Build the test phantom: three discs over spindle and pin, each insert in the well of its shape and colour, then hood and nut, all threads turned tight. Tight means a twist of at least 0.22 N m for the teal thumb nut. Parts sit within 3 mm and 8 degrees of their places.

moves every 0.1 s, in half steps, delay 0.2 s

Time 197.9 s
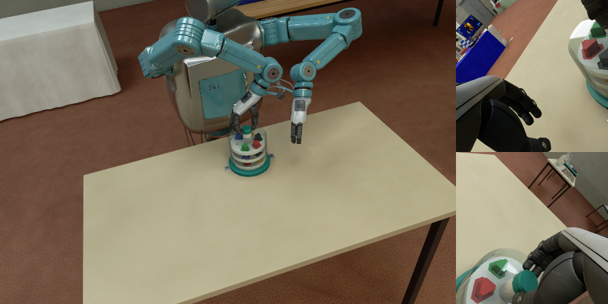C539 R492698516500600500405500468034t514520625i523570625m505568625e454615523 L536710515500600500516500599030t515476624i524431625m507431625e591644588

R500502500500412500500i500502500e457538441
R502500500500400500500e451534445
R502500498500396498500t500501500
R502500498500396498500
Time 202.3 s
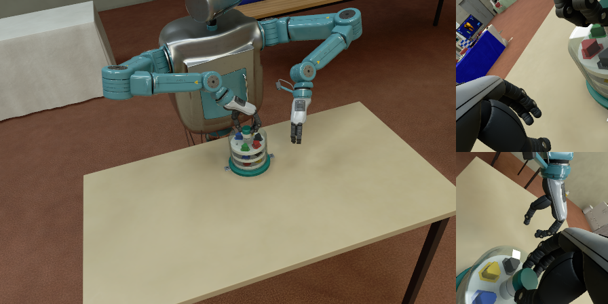C539 R492698516499600500595501469026t514526624i524566625m506566624e402632499 L536710515500600500516500599030t515476624i524431625m507431625e591644589

R502500498498606500500t504519495
R500500498498608500500i499491498e608482514
R500500498498608500500
R500500498498608502500t504521494e606496526
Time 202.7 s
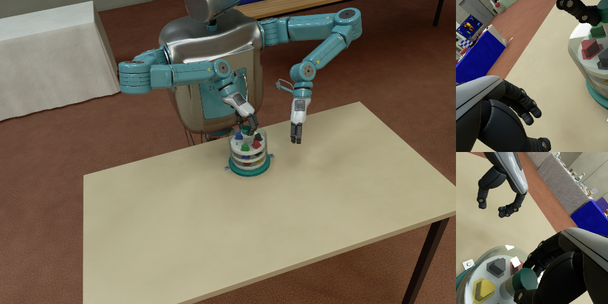C539 R492698516500600501550500413026t514525624i523567625m506566624e420629500 L536710515500600500516500599030t515476624i524431625m507431625e591643588

R500500498498608502500
R500500498500608502500e581496532
R498500498500608502500e573474543
R498500498500602502500
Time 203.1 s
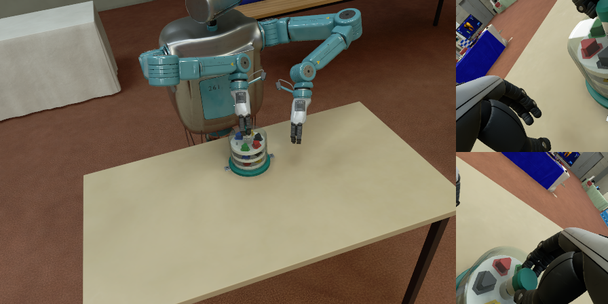C539 R492698516501600500475501403026t514525624i524566625m506566624e439629505 L536710516500600500516500599030t515476624i524431625m507431625e591644589

R500500498500586502500t504520494e540530507
R498502498500568504500
R498502500500560504500e531458541
R498502500500558502500e539402579
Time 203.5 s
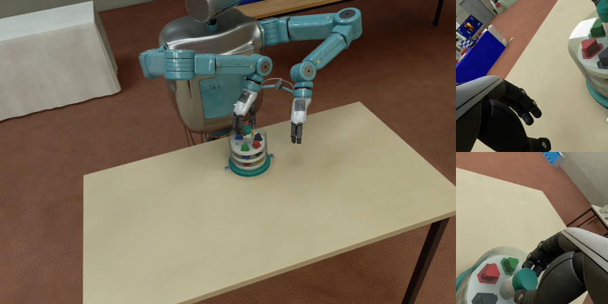C539 R492698517501600500427500432026t514525624i524566625m506566624e446629509 L536710516500600500516500599030t515476624i524431625m507431625e591644588

R498500498500560500500e540410589
R498500498502548500500e531450565
R498500498502524500500
R498500498
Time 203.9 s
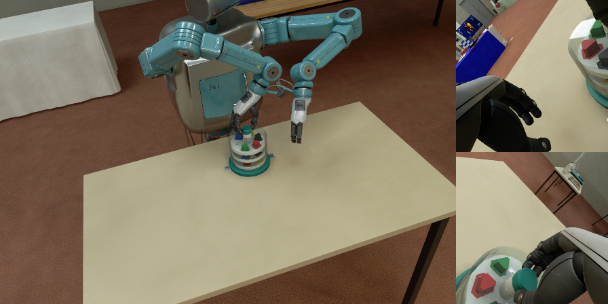C539 R492698517500600499406500467026t514525624i524566625m506566624e454616521 L536710516500600500516500599030t515476624i524431625m507431625e591643589

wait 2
Rt503510498i499495499m500497499
Rt500499500i500499500m500499500
R498500498502496502500i500501500m500501500
R498500498502494502500t500499500i500502500m500502500e498504494
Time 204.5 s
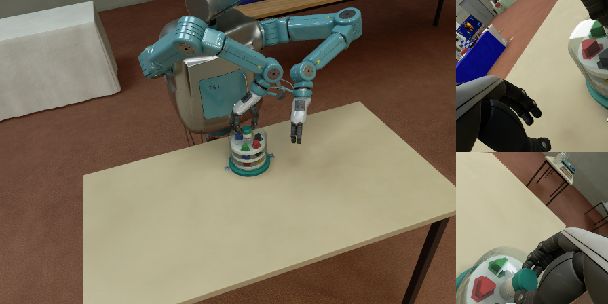C539 R492698517500600499404500473027t514524624i524566625m506566624e456614525 L536710516500600500516500599030t515476624i524431625m507431625e591644589

R500500500502492500500t501500500i500503500m500503500e492506488
R500502502500488500500t501499500i500503500m500503500e492508486
R500502502500466500500t502497500i500506500m500505501e486512478
R500500500502440502500t502497500m500505501e473518463
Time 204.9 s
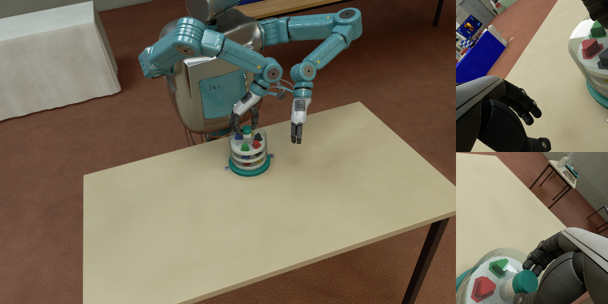C539 R491698516500600500406500467033t513521624i524569625m506569624e454615523 L536710515500600500516500599030t515476624i524431625m507431625e591644588

R500500500502414502500i500504500m500504501e457534443
R500500498500400500500e449544437
R502500498500394498500t500500501
R502500498500392498500t500501500m500501500e435510461
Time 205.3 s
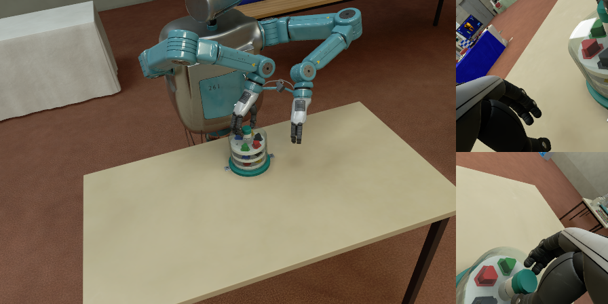C539 R491698516499600500439499421041t515518624i524574625m506574625e447621513 L536710515500600500516500599030t515476624i524431625m507431625e591644589

R504500500500392500500t500501500
R502500500500392500500
R502500500500392500500
R500500500502392500500e393510472
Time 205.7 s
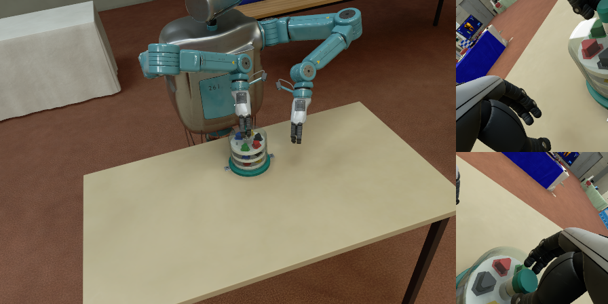C539 R492698516499600500504500400041t515519624i524575625m506575625e436622507 L536710515500600500516500599030t515476624i524431625m507431625e591644589

R500502500502392500500
R500500500502394500500e398520486
R500500500502400500500
R500500500502408500500
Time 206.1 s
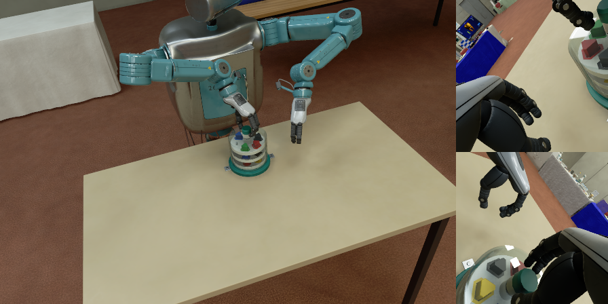C539 R492699517499600500580501440041t515519624i524575625m506575625e410626501 L536710515500600500516500599030t515476624i524431625m507431625e591644589

R500500500502416500500e462508501
R502500498502424498500
R504498498502430498500
R502500498502428498500e494568480
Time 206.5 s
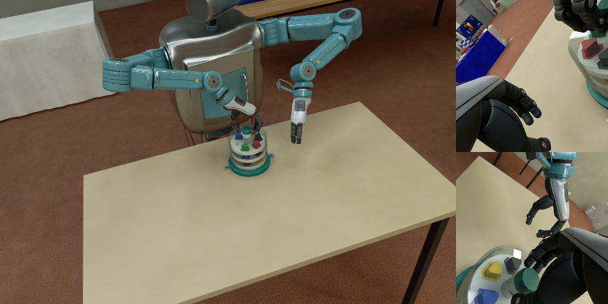C539 R492698517499600499600501498041t515519624i524575625m506575625e401628500 L536710515500600500516500599030t515476624i524431625m507431625e591644588

R502500500500420500500e505606472
R498502500500414500500e524606476
R498502500500422500500
R500500502500434500500
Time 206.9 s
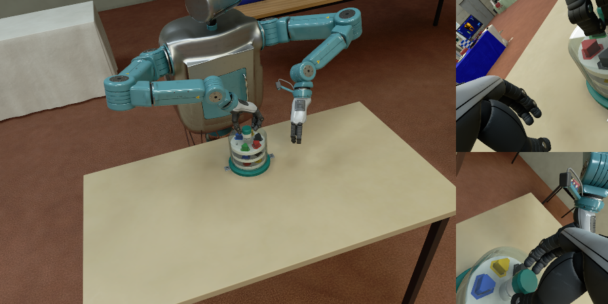C539 R492698517499600500590501545041t515519624i524575625m506575625e401641497 L536710515500600500516500599030t515476624i524431625m507431625e591643589

R500500502500460500500
R500500500500484500500
hold
hold
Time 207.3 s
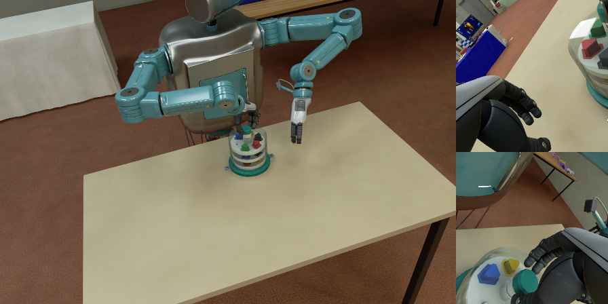C539 R492698517500600500565500576041t515519624i524575625m506575625e408651495 L536710515500600500516500599030t515476624i524431625m507431625e591644589

Rt500502500i500499500m500498500
Rt500505500i500496500m500495500
hold
Rt500504500i500496500m500495500
Rt500499500i500496500m500495500
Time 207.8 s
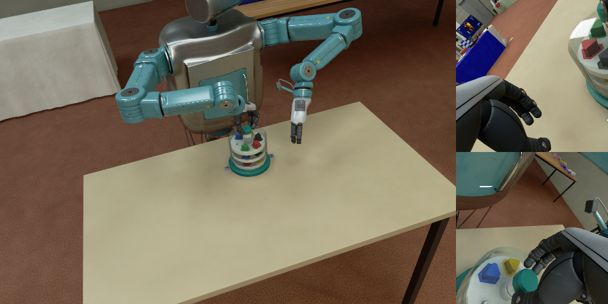C539 R492698517500600500565500576034t515522624i524571625m506571625e408651495 L536710515500600500516500599030t515476624i524431625m507431625e591644588

Ri500496500m500495500
Ri500496500m500495500
R500500500500504500500i500496500m500501500
R500500500500516500500i500498500
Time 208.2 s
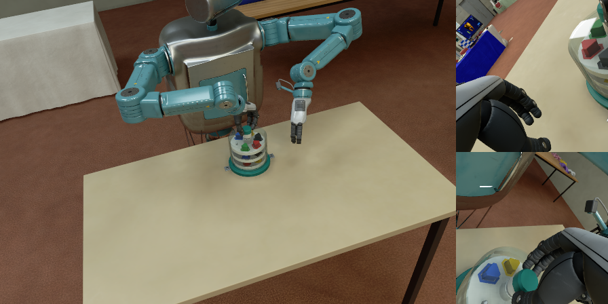C539 R492698517500600500565500576031t515521624i524567625m506567626e408651495 L536710515500600500516500599030t515476624i524431625m507431625e591644589

R500502498500536500500t501512498i499496499m500494498
R500502498498562500500t502522495i499492498m500488496
R500500498498584500500i499492497e458450511
R500500498500588498500t502522494i498490497m500488496
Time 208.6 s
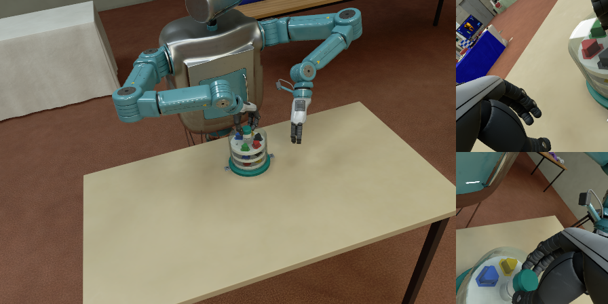C539 R492699517499600500578501562027t515523624i524566625m506566625e406650495 L536710515500600500516500599030t515476624i524431625m507431625e591644589

R500500498502584498500t502525492i498489496m499486494
R500500498502582500500t502527491i498487496m499485494e496476504
R500500498500584500500t503529490m499484493
R500498498500586500500
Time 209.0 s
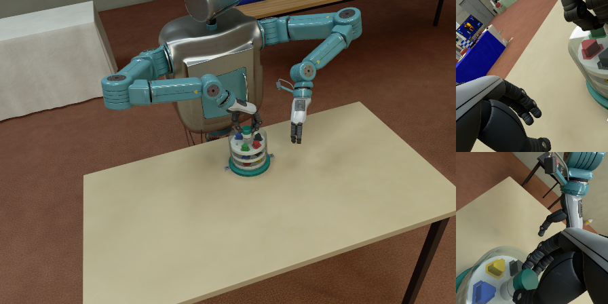C539 R492699517499600500600501498026t515525624i524565625m506566625e399639498 L536710516500600500516500599030t515476624i524431625m507431625e591644588

R500498498500592500500
R500500498500598500500
R500500498498602500500e596478506
R500500498498602500500
